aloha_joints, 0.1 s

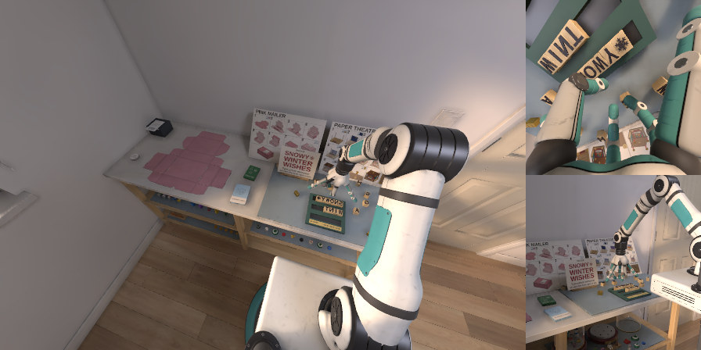R joints -2 39 100 -2 41 7, 605 18 70, -1 -2 -100, 100 -6 0, 36, tips 0 -26 147, 113 -36 129, 15 21 146, -15 21 147, -110 -35 132. Torso joints 688. Base. Camera 15 210 828, 59 19 -78, 30 -95 0
[-0.040, 0.683, 1.751, -0.029, 0.713, 0.122, 0.23, 0.000, -0.026, 0.147, 0.113, -0.036, 0.129, 0.015, 0.021, 0.146, -0.015, 0.021, 0.147, -0.110, -0.035, 0.132, 0.688, 0.000, 0.000, 0.000]

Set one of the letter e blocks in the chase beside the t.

[-0.022, 0.774, 1.600, -0.002, 0.761, 0.237, 0.23, 0.000, -0.026, 0.146, 0.112, -0.036, 0.130, 0.015, 0.020, 0.146, -0.015, 0.022, 0.146, -0.112, -0.036, 0.130, 0.688, 0.000, 0.000, 0.000]
